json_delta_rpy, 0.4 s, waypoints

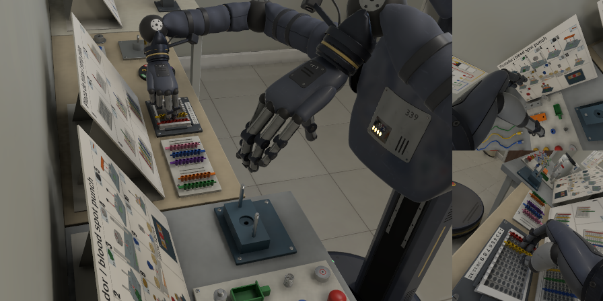R 419 -463 31, 1 8 -100, 20 98 8, 9, tips 15 34 124, 25 58 125, 7 58 126, -10 43 56, -22 42 51. L 495 82 335, 0 0 -100, -100 0 0, 96, tips 15 12 123, 21 -106 124, 4 -106 125, -13 -107 122, -28 -104 102. Camera 858 502 742, -43 -66 -61, -87 49 8

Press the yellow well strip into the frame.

{"right": {"position": {"x": -11.2, "y": -11.1, "z": 12.5}, "rotation": {"roll": -6.8, "pitch": 0.9, "yaw": -0.6}, "grip": 0.12, "thumb": {"thumb_x": -0.1, "thumb_y": 0.1, "thumb_z": 0.1}, "index": {"index_x": -1.0, "index_y": 2.5, "index_z": 0.0}, "middle": {"middle_x": 0.0, "middle_y": 2.4, "middle_z": 0.1}, "ring": {"ring_x": 0.0, "ring_y": -2.0, "ring_z": 6.0}, "little": {"little_x": 0.0, "little_y": 0.0, "little_z": 3.0}}}
